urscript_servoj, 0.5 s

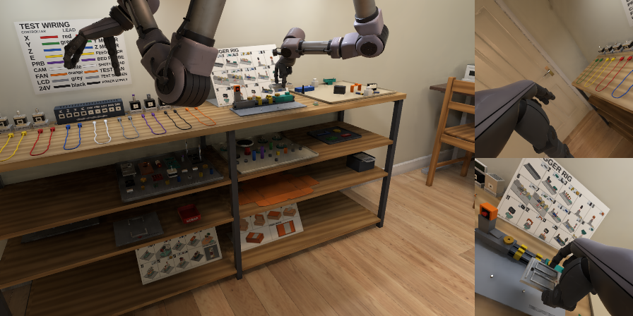R joints -14 34 106 5 -64 51, 412 -488 968, 0 0 -100, 81 -59 0, 26, tips 14 19 124, 23 73 125, 5 45 63, -12 43 56, -28 41 51. L joints 10 16 130 155 106 -143, 472 334 1141, 12 23 -97, -62 -74 -25, 96, tips 15 12 123, 26 -105 124, 5 -106 125, -16 -106 122, -40 -102 103. Torso joints 701. Base. Camera -396 752 1236, 61 -69 -39, -76 -65 -5
servoj([-0.2389, 0.5985, 1.8521, 0.0928, -1.1240, 0.8973]) # right
rq_move(187) # right
set_thumb([0.014, 0.019, 0.124]) # right
set_index([0.023, 0.073, 0.125]) # right
set_middle([0.005, 0.045, 0.063]) # right
set_ring([-0.012, 0.043, 0.056]) # right
set_little([-0.028, 0.041, 0.051]) # right
servoj([0.1785, 0.2870, 2.2718, 2.7059, 1.8512, -2.5039]) # left
rq_move(0) # left
set_thumb([0.015, 0.012, 0.123]) # left
set_index([0.026, -0.105, 0.124]) # left
set_middle([0.005, -0.106, 0.125]) # left
set_ring([-0.016, -0.106, 0.122]) # left
set_little([-0.040, -0.102, 0.103]) # left
set_torso([0.701])
set_base([0.000, 0.000, 0.0000])

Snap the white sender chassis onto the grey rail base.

servoj([-0.1687, 0.4290, 1.7517, -0.0307, -1.0913, 0.8239]) # right
rq_move(227) # right
set_thumb([0.017, 0.036, 0.121]) # right
set_index([0.022, 0.056, 0.121]) # right
servoj([0.1792, 0.2888, 2.2713, 2.7071, 1.8515, -2.5033]) # left
